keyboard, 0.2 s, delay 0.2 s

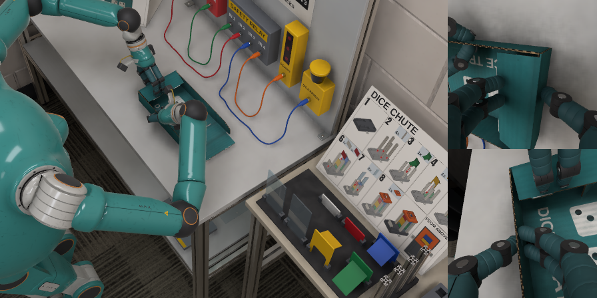R -161 1494 1193, -49 70 52, 83 18 53, 0, tips 0 -8 144, 12 3 145, -12 8 145. L -179 1483 1290, 27 92 -29, -57 40 72, 39, tips 0 29 146, 12 -28 146, -12 -27 146. Base. Camera 1527, 2 81 58, 100 -3 0

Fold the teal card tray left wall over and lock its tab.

L> r11 s1 x17
